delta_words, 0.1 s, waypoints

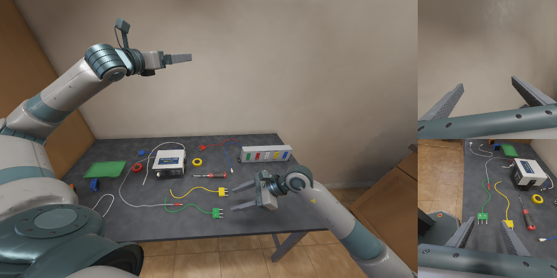R 109 563 321, -64 75 16, 17 -6 98, 68. L -134 95 638, 49 7 87, 87 -8 -48, 128. Base. Head 29 38. Camera 694, 0 61 79, 100 0 0

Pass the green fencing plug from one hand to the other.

R left 44 down 62 away 2 tipnear 4 ccw 8 tipright 8 L near 1 tipaway 0 B500500500
